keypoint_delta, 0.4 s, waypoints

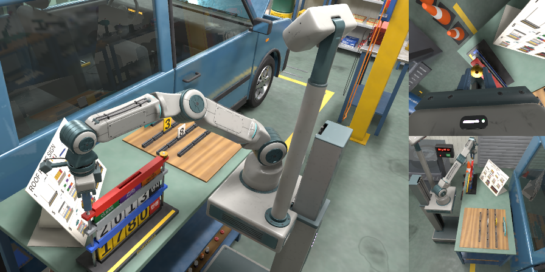R -263 754 729, 0 100 0, -38 0 92, 27. Base. Camera 1905, 5 56 82, 100 -9 0

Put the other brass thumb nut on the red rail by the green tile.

R500511499489500525509500476 B500500500
